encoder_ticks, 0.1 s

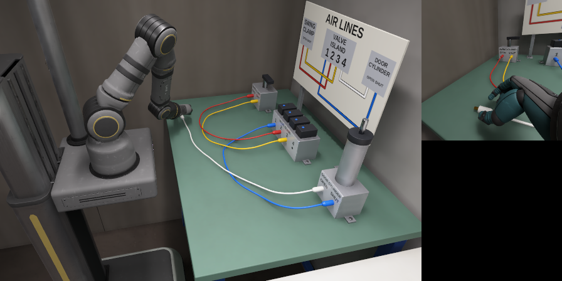R joints -11 36 37 142 6 -49 36, 310 339 34, -6 74 -67, 100 8 0, 18, tips 13 18 105, 13 60 105, 6 37 63. Torso joints 577. Base. Camera 198 -746 655, 17 80 -58, 98 -21 0
1927,2454,2464,3660,2121,1492,2461,18,13,18,105,13,60,105,6,37,63,577,0,0,2048

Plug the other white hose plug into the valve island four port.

1927,2516,2440,3636,2059,1471,2453,18,13,18,105,13,60,105,6,37,62,577,0,0,2048
